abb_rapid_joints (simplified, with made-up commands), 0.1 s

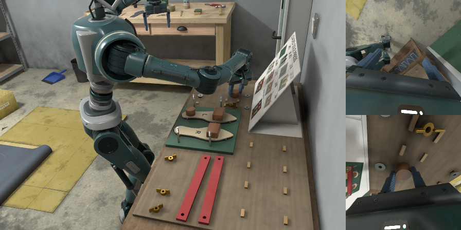R joints 69 25 -73 65 -97 78 128, 573 -120 38, 1 28 -96, -100 4 0, 40. L joints 98 73 -70 119 -73 113 133, 347 322 286, 0 1 -100, 99 -12 -1, 110. Torso joints 427. Base. Camera -94 -1243 730, 25 81 -53, 94 -34 -8
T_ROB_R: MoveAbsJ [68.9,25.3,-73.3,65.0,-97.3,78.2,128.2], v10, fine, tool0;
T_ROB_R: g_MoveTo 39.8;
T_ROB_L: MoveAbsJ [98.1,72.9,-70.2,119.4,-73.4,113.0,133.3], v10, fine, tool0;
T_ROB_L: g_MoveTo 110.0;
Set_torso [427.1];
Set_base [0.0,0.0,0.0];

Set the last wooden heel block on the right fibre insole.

T_ROB_R: MoveAbsJ [69.2,25.5,-73.2,65.3,-97.1,78.6,128.4], v20, fine, tool0;
T_ROB_R: g_MoveTo 30.0;
Set_base [-0.2,0.0,0.0];
